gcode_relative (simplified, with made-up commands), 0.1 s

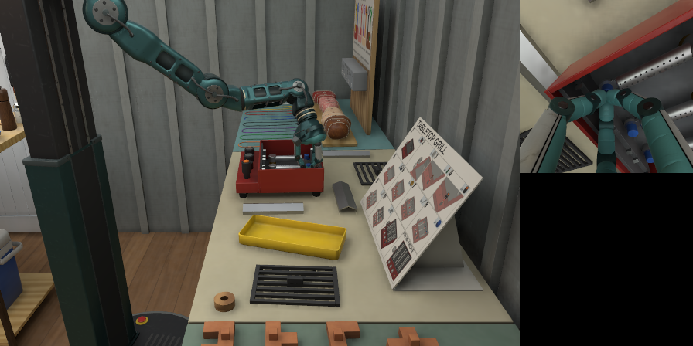R 584 205 79, 3 1 -100, -66 75 -2, 0, tips 0 -8 153, 7 4 153, -8 4 153. Base. Camera 718 -1116 627, -20 90 -39, 98 21 -3

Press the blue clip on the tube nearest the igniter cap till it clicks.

G91 G1 X0.0 Y0.0 Z-4.3
M100 (thumb) 0.0 1.0 0.1
M100 (index) -1.5 -1.0 -0.4
M100 (middle) 1.3 -0.6 -0.3
